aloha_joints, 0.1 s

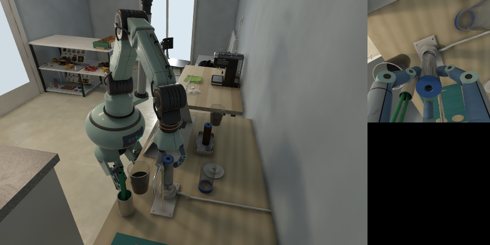R joints 23 23 88 3 61 -2, 478 -203 1010, -1 -1 -100, 93 -38 0, 31, tips 0 -24 146, 21 12 146, -20 11 146. Torso joints 254. Base. Camera 821 -604 1523, -49 68 -54, 79 61 5
[0.397, 0.406, 1.532, 0.059, 1.063, -0.035, 0.22, 0.000, -0.024, 0.146, 0.021, 0.012, 0.146, -0.020, 0.011, 0.146, 0.254, 0.000, 0.000, 0.000]

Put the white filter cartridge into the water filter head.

[0.397, 0.408, 1.532, 0.055, 1.060, -0.034, 0.11, 0.000, -0.010, 0.140, 0.003, 0.000, 0.136, -0.003, 0.002, 0.137, 0.255, 0.000, 0.000, 0.000]
